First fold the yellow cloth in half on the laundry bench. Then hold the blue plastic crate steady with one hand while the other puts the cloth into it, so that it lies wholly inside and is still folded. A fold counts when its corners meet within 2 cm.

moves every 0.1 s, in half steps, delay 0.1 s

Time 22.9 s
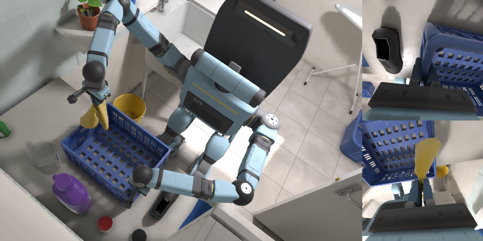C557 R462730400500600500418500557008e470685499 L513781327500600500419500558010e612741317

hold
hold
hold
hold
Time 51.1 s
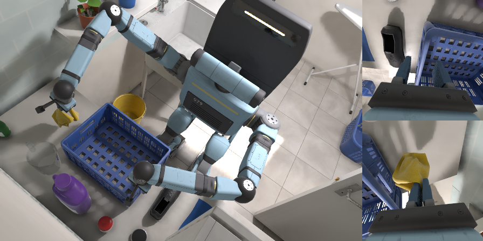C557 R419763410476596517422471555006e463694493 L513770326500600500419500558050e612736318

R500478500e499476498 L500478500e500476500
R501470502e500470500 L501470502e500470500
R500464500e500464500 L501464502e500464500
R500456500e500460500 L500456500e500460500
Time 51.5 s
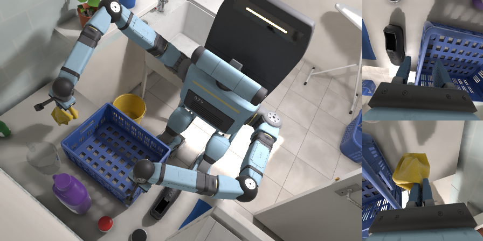C557 R419758410476596517422471555006e463689493 L513765327500600500419500558050e612731318

R500450500e502456499 L499450498e498454501
R500452500e502458499 L500454500e498456501
R500460500e500460500 L501460502e500460500
R500460500e500460500 L500460500e500460500
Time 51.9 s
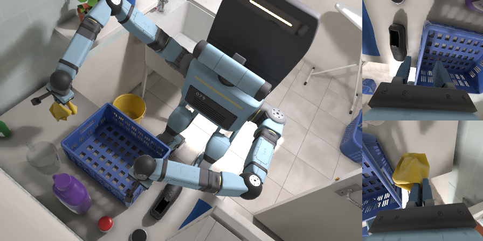C557 R419748410476596517422471555006e463679493 L513755327500600500419500558050e612721318

R500460500e500460500 L500460500e500460500
R500458500e500460500 L500458500e500460500
R500460500e499460498 L500462500e500460500
R500460500e499460498 L500462500e500460500
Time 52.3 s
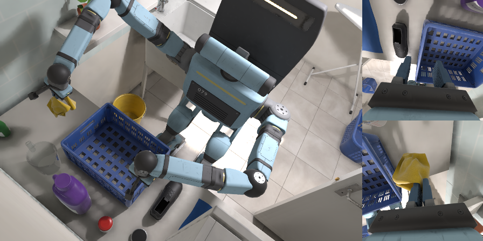C557 R419739410476596517422471555006e463670493 L513746327500600500419500558050e612712318

R500460500e500458500 L500458500e500460500
R500460500e499458498 L500460500e500460500
R500458500e499458498 L500460500e500458500
R500458500e500458500 L500458500e500456500
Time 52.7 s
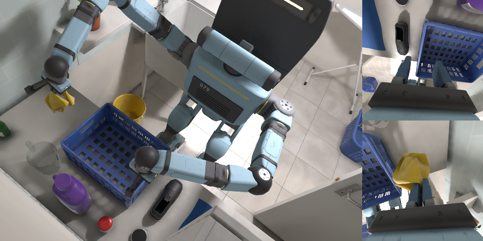C557 R419730410476596517422471555006e463661493 L513737327500600500419500558050e612703318

R500456500e502458499 L500456500e500456500
R500458500e502460499 L500458500e500460500
R500462500e500462500 L500462500e500462500
R500464500e499462498 L500464500e500462500
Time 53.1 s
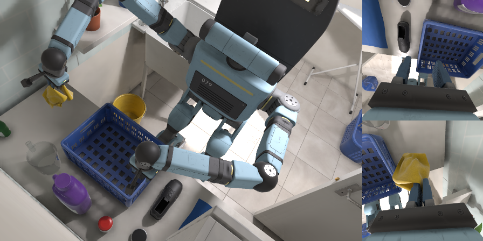C557 R419720410476596517422471555006e463651493 L513727327500600500419500558050e612693318

R500462500e499460498 L500462500e500462500
R500460500e500460500 L500460500e500460500
R500462500e499462498 L500462500e500460500
R500460500e500460500 L500460500e500460500
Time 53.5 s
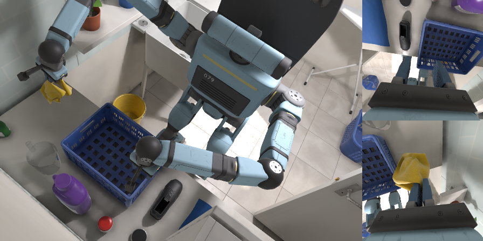C557 R419711410476596517422471555006e463643493 L513718327500600500419500558050e612684318

R500460500e500460500 L500460500e500460500
R500460500e500460500 L500460500e500460500
R500460500e500460500 L500460500e500460500
R500460500e500460500 L500460500e500460500
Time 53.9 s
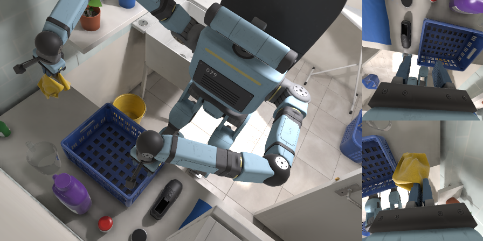C557 R419702410476596517422471555006e463634493 L513709327500600500419500558050e612675318

R500462500e499460498 L500462500e500462500
R500462500e499460498 L500462500e500460500
R500464500e499462498 L500464500e500462500
R500470500e499464498 L500470500e500466500
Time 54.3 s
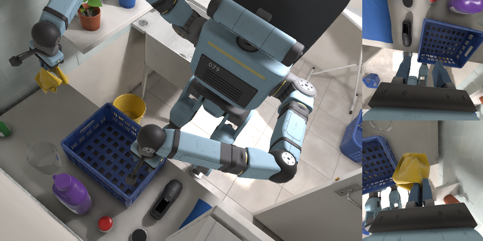C557 R419694410476596517422471555006e463625493 L513701327500600500419500558050e612666318

R500478500e499472498 L500478500e502474499
R500488500e499484498 L500486500e500484500
R500496500e500494500
hold
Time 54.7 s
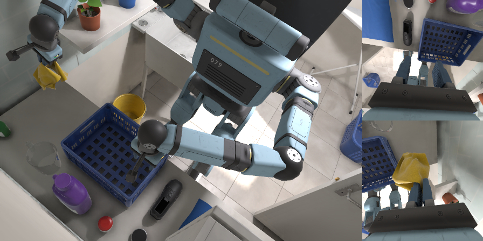C557 R419689410476596517422471555006e463618493 L513695327500600500419500558050e612661318

hold
hold
hold
hold
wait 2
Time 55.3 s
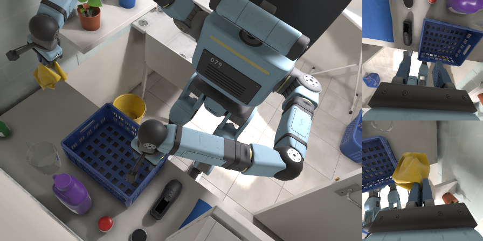C557 R419689410476596517422471555006e463618493 L513695327500600500419500558050e612661318

hold
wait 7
R512498496 L499502506508496501500
R525494490499500498500e494510505 L499506511517492502500
R538490483498500497500e489518509 L498512517522490503500
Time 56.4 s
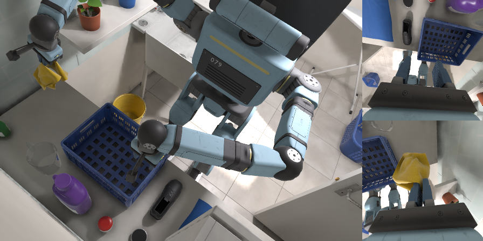C557 R420688410476596517422471555006e463618493 L513695327499600502418498557050e612661318

R545492480496502495500e496506501 L497514522528488503500
R551490478496500495500e503494495 L497514525532486505500
R553488476496500495500 L497514525532484505500
R553488476 L499514524532486505500
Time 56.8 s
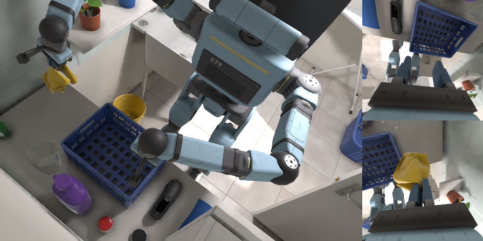C557 R429686405479597515421474556006e462619494 L512698332495597523413485547050e613668316

R551490478499500496500 L497512525532486505500
R551492478498500494500e492510496 L494514525532486505500
R550490479496500495500e486518498 L493514523532486505500
R548492480496500495500e498502494 L493512523532484505500
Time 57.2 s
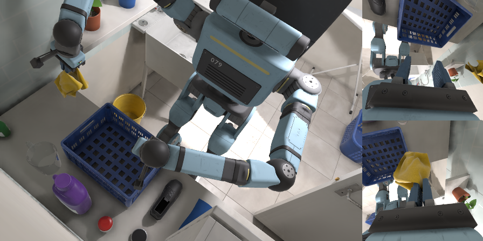C557 R442684400482598513421478557006e463618492 L511701338487588545410471532050e615677314

R551490478496500495500e507490487 L496510524532484505500
R554488475496500495500e502496486 L499510524532486505500
R553488476496500495500e491512489 L497512522532486505500
R550490479498500494500e493510488 L494512522532486505500
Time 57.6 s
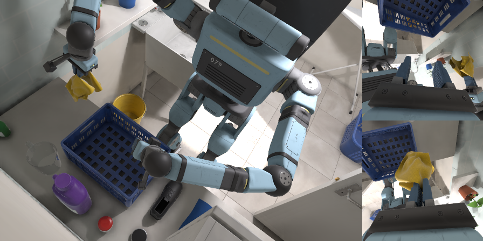C557 R453682395485598510420482557006e463618489 L510704343478574563408462513050e619688313

R548492480498500494500e503498485 L493512523532486505500
R550492479496500495500e508490481 L493510523532486505500
R553488476496500495500e499502483 L496508521533484507500
R553488476496500495500e491512482 L498508520533484507500
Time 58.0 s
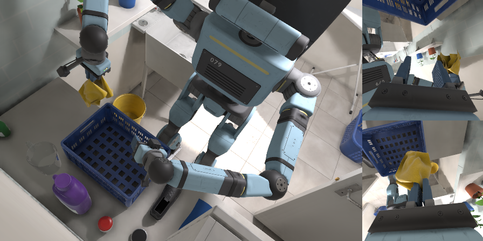C557 R464680391489599508419486557006e463618486 L508706348467556576410458492050e622699313

R550490479496500495500e498504481 L495512519532486505500
R550492479496500495500e507492479 L492512522532486505500
R548490480e510490477 L494510522532486505500
R542490482498500497500 L498508520532486505500
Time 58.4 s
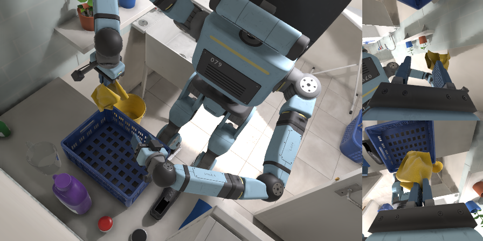C557 R476677386492600505419491558006e463618481 L507709353455533583414458471050e626712315

R530494487 L496510518532486505500
R513498495 L495508519532486505500
R502500499 L493510521532484505500
L494510518532484505500
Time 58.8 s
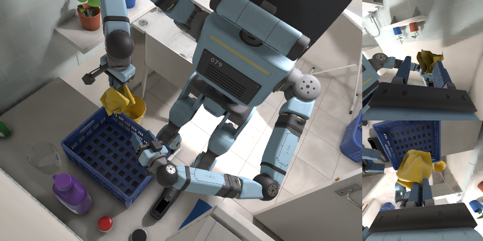C557 R483676383493600504419492558006e465617478 L506711357445510583420464452050e630725319

L496510518532486505500
L496510518532486505500
L495510517532486505500
L495510517532486505500
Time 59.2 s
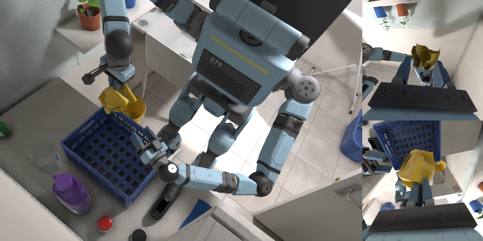C557 R483676383494600504419492558006e465617478 L505713361436488576428475435050e633739326

L495510517532484505500
L495510517532484505500
L497510515532486505500
L497508512527490505500
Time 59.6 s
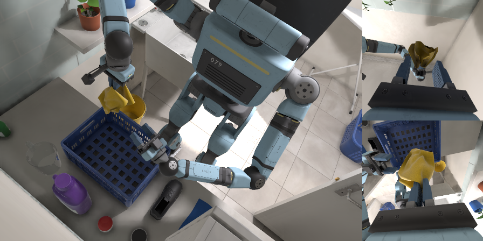C557 R483676383494600504419492558006e465617478 L504715365429468562437490423050e634753338

L499508508518492504500
hold
L500502500503498500500
hold
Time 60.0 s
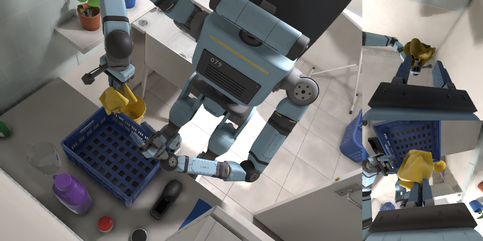C557 R483676383494600504419492558006e465617478 L504717366426458553442500419050e635761347

hold
hold
hold
hold
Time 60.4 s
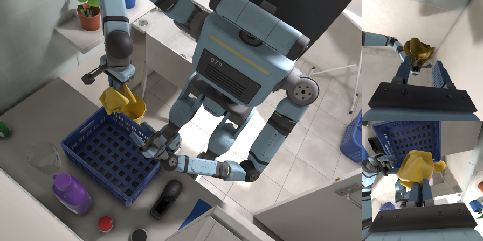C557 R483676383494600504419492558006e465617478 L504717366426457552442500418050e635761348

hold
hold
hold
hold
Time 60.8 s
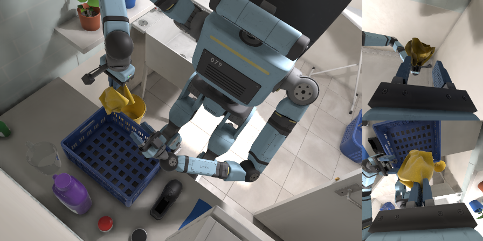C557 R483676383494600504419492558006e465617478 L504717366426457552442500418050e635761348

hold
hold
hold
hold
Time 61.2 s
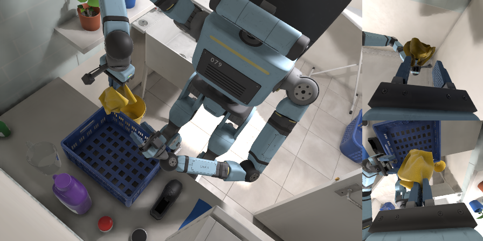C557 R483676383494600504419492558006e465617478 L504717366426457552442500418050e635761348

hold
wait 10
Le501494492
Le503484478
L500498500e505476468
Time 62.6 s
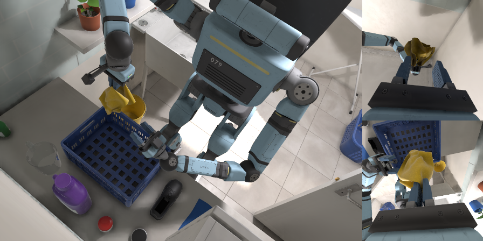C557 R483676383494600504419492558006e465617478 L504717367426457552442500418050e635760347

Le506474465
L500500500500500500480e504474466
L496498501501494502500e500490487
L489490506501488504500e494510515
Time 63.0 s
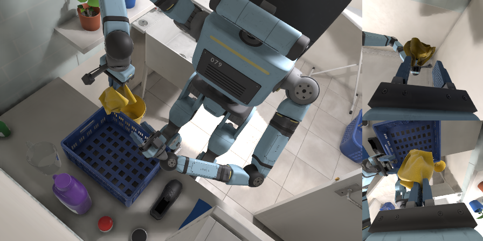C557 R483676383494600504419492558006e465617478 L504716366426457552442500418050e636755340

L483482511502478506500
L479476512502470509500
L479472512503468510500
L477474510505466509500
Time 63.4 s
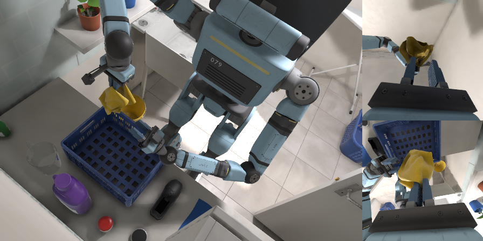C557 R483676383494600504419492558006e465617478 L500713368421453539456499410030e633760347

L479474512505466509500
L480476510503466510500
L481478508503468510500
L479478506505472509500
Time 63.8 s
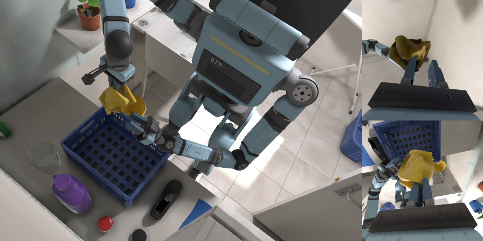C557 R483676383494600504419492558006e465617478 L495707370418446517481499402030e627769366

L477478506504484505500e465502556
L472476507501494502500e469488512
L470476503e467484500
L468478502e468482495
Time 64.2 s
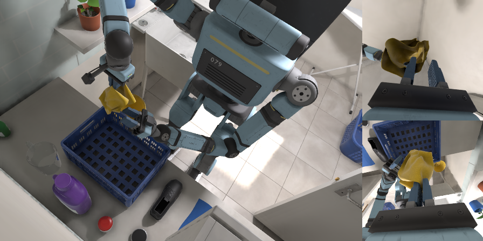C557 R483676383494600504419492558006e465617478 L490702372418442505494500400030e618770379

L474482503
L482486504
L491492502
hold
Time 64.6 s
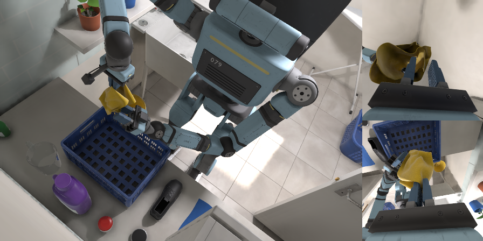C557 R483676383494600504419492558006e465617478 L484698372418442505494500400030e612766379

L499500498
hold
hold
hold
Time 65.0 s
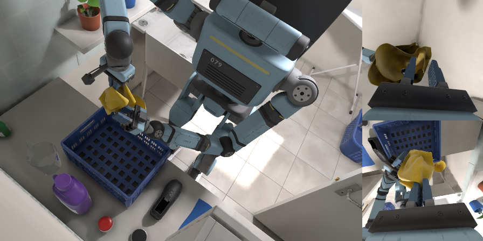C557 R483676383494600504419492558006e465617478 L484697372418442505494500400030e612766379

hold
hold
hold
L503498500
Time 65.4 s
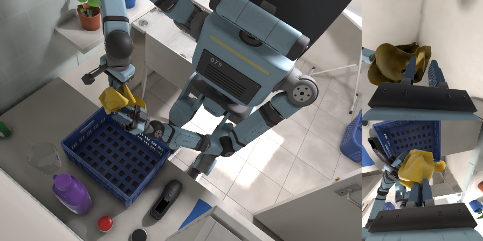C557 R483676383494600504419492558006e465617478 L484697372418442505494500400030e612766379

L504494499500500500470
hold
L502498499
hold
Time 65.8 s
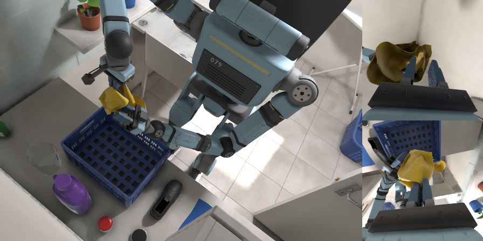C557 R483676383494600504419492558006e465617478 L484696372418442505494500400029e612766378

hold
hold
hold
hold
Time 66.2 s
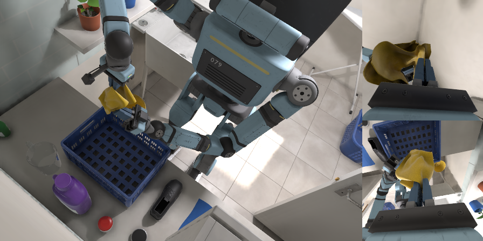C557 R483676383494600504419492558006e465617478 L484696372418442505494500400002e612766378

hold
hold
hold
hold
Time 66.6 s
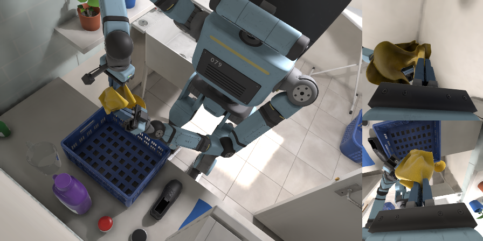C557 R483676383494600504419492558006e465617478 L484696372418442505494500400002e612766378

hold
R502504499498500497500 L503498500498504494500
R502510499495500494500 L507494499494510489500
R503516498495500491500 L513494495492516483500
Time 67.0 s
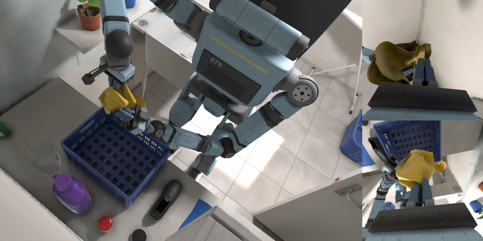C557 R483676383495600504419494558006e465617478 L484696372418444506493500400002e613765375

R505520496494500489500 L517492492491518479500
R506522495491500489500 L518492494490520477500
R505522496490500487500 L519492495487520477500
R503522498490500487500 L519492495487520477500
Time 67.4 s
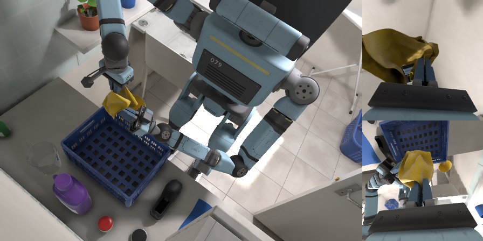C557 R484680382502600499419503558006e462621480 L488694371412457520480495402002e620753346

R503522498491500489500 L519490495489520476500
R505520496491500489500 L519492495489520476500
R505520496491500489500 L521492494489522476500
R504522499493500488500 L521492494489522476500
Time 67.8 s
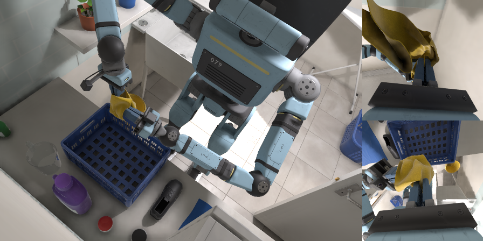C557 R485685381512599492419514557006e459625482 L492693370410476536464492407002e626726321

R504522499492500486500e483530511 L519490495489520476500
R505520496490500487500e483530511 L520490497489520476500
R503520498491500489500e486526511 L522492496489520476500
R505520496491500489500e494512505 L522492493487520477500e507364487
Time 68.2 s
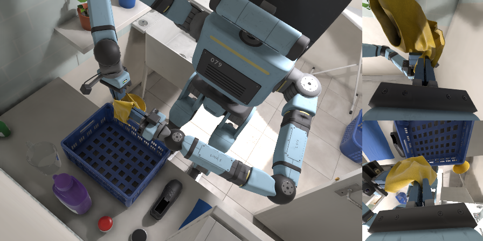C557 R486690381521597485421526556006e455631485 L497691369414495551449493414002e630695309

R505520496491500489500e487524510 L522490493487520477500e506370498
R505520496491502489500 L522490493490520477500e501382507
R504522499491500489500 L521492494490520477500e500396513
R502516499493500491500 L518492496491516482500
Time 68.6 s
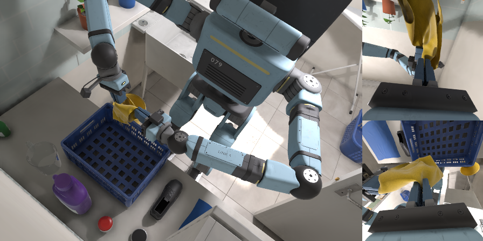C557 R487695380529593479424536555006e452637486 L502689367424514563436497423002e632668308

R502512499497500492540e500502503 L513496497493510488500
R503506498498500497540 L508498497497506492500
R502500496499500498540
R500500500500500500524
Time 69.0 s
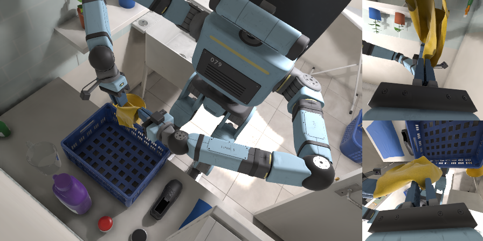C557 R487697380534591476426542553026e452638488 L505688367432525569429500429002e631655310

hold
hold
hold
hold
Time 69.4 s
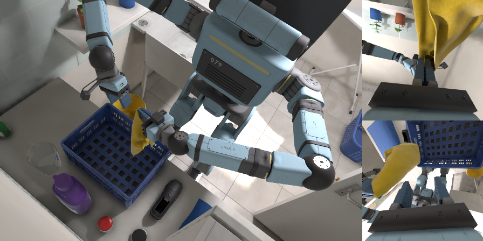C557 R487697380534591476426542553050e452638488 L505688367432526569429500430002e631655310

hold
hold
R498500504
R492494516501500502500
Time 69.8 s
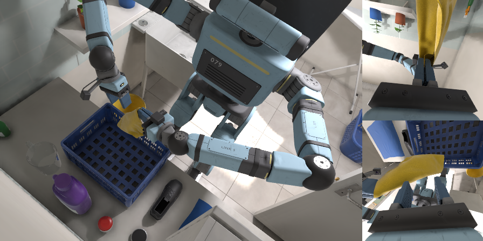C557 R487697380534591476426542553050e452638488 L505688367432526569429500430002e631655310

R485488532504500505500
R478478553506500508500
R472472568507500509500
R467470574509500511500e504506570
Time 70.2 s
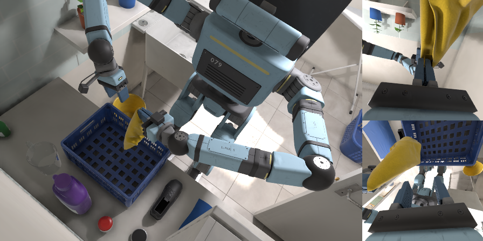C557 R484695387531592478425538554050e452637495 L505688366432525569429500430002e631655310

R467470574509500511500e505512568
R466472573509500511500e506514566
R467472574509500511500e508516565
R467470574509500511500e508522562
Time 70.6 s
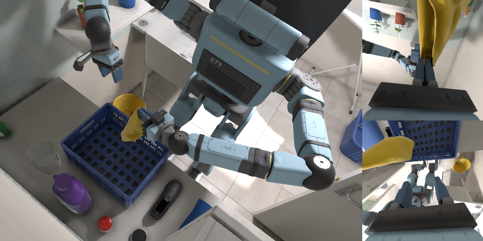C557 R476688403523596483422529556050e453640510 L505688367432526569429500430002e631655310

R467470572509500511500
R474478558509500508500
R481484540507500505500
R490492520504500505500
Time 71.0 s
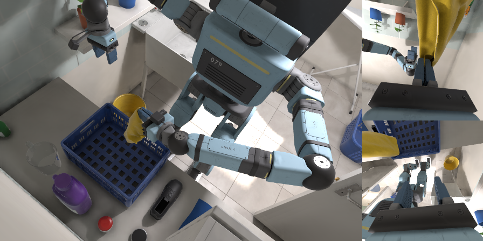C557 R470682418516598489421519557050e455645523 L505688367432526569429500430002e631655310

hold
hold
hold
hold
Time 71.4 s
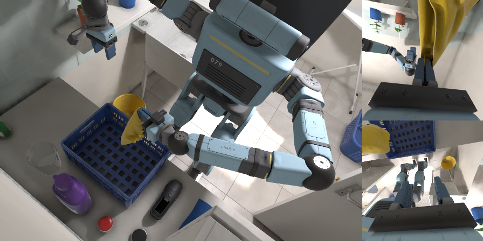C557 R468681421514599490420517558050e455645525 L505688367432525569429500430002e631655310

hold
hold
hold
hold
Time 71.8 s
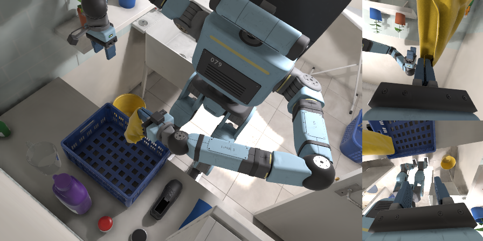C557 R468681421514599490420517558050e455645525 L505688367432526569429500430002e631655310

hold
hold
hold
hold
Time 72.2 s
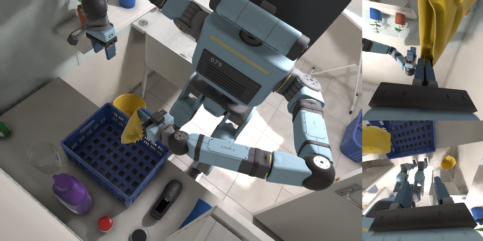C557 R468681421514599490420517558050e455645525 L505688367432526569429500430002e631655310

hold
hold
hold
hold
